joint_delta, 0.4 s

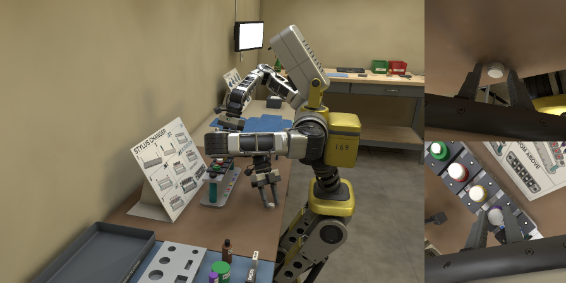R joints 118 31 -106 117 103 -60 23, 387 -20 176, 17 30 -94, 87 -50 0, 24. L joints 92 23 -118 135 -82 81 64, 164 139 18, -33 33 -88, -70 -71 0, 40. Torso joints 402. Base. Camera 63 1332 707, 26 -90 -35, -96 -27 0

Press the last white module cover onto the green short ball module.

R500500500500500500500476 L499505501500501498494460 B500500500
